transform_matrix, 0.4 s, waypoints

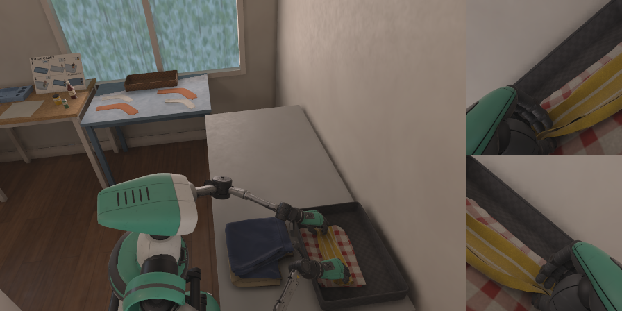R 717 -69 35, 36 6 -93, 92 10 37, 12, tips 15 33 125, 21 60 125, 4 60 125, -12 60 121, -28 62 109. L 717 134 33, 36 -1 -93, -93 5 -36, 12, tips 15 -33 124, 21 -60 125, 4 -60 125, -13 -60 122, -28 -61 109. Base. Camera 326 -696 1173, 3 78 -62, 99 -9 -6
right matrix: -0.114 0.924 0.364 0.717 0.993 0.101 0.055 -0.069 0.014 0.368 -0.930 0.035; gripper: 0.012; thumb: 0.015 0.033 0.125; index: 0.021 0.060 0.125; middle: 0.004 0.060 0.125; ring: -0.012 0.060 0.121; little: -0.028 0.062 0.109
left matrix: -0.049 -0.934 0.355 0.717 -0.999 0.050 -0.006 0.134 -0.013 -0.355 -0.935 0.033; gripper: 0.012; thumb: 0.015 -0.033 0.124; index: 0.021 -0.060 0.125; middle: 0.004 -0.060 0.125; ring: -0.013 -0.060 0.122; little: -0.028 -0.061 0.109
base: 0.000 0.000 0.000

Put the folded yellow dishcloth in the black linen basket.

right matrix: -0.115 0.924 0.364 0.716 0.993 0.101 0.056 -0.069 0.014 0.368 -0.930 0.039; gripper: 0.018; thumb: 0.015 0.031 0.125; index: 0.021 0.062 0.126; middle: 0.004 0.063 0.126; ring: -0.013 0.063 0.121; little: -0.028 0.066 0.109
left matrix: -0.049 -0.933 0.355 0.715 -0.999 0.051 -0.005 0.134 -0.013 -0.355 -0.935 0.036; gripper: 0.019; thumb: 0.015 -0.030 0.124; index: 0.021 -0.064 0.125; middle: 0.004 -0.064 0.125; ring: -0.013 -0.065 0.122; little: -0.028 -0.067 0.109
